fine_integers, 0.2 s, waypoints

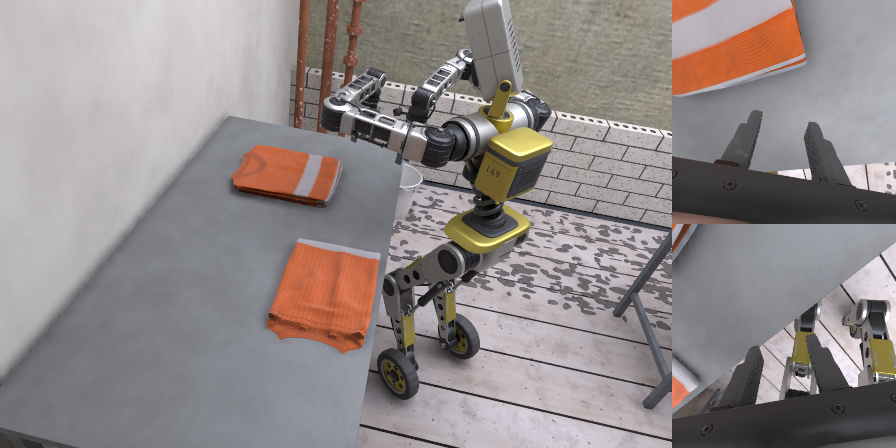R 244 123 955, -5 20 -98, 24 -95 -21, 45. L 427 170 954, -5 20 -98, 24 -95 -21, 45. Base. Camera -692 1170 1778, 59 -50 -63, -58 -81 10
24383,12271,95471,-29121,-3608,398,4499,42668,16961,95388,-29131,-3607,368,4467,0,0,0

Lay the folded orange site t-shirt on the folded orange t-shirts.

24327,12278,95473,-29114,-3611,390,4499,42653,16968,95401,-29122,-3605,373,4467,1381,175,1274
